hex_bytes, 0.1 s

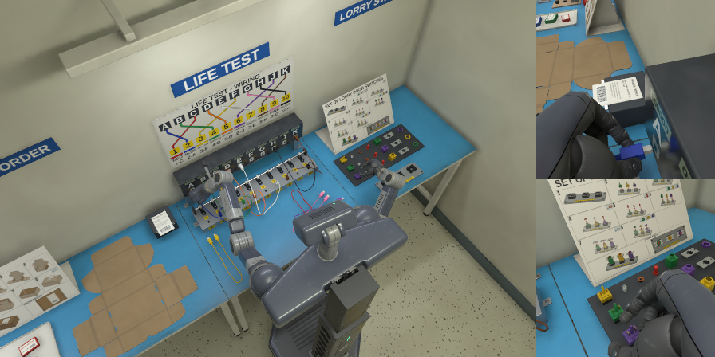R 381 1680 1116, -61 76 21, 32 0 95, 12, tips 15 28 124, 15 66 125, 7 43 74, -10 40 66, -21 39 60. L -426 1680 1006, -30 87 40, 79 -1 61, 1, tips 16 -35 124, 16 -57 125, 7 -45 63, -10 -43 56, -22 -42 51. Base. Camera 1855, -4 84 54, 100 5 0

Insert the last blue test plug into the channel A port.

800800800800800800E2B8008008008008008008008008008008008008008008008087F780F800800800FFF800800800800800800800800800800800800800800800800800800
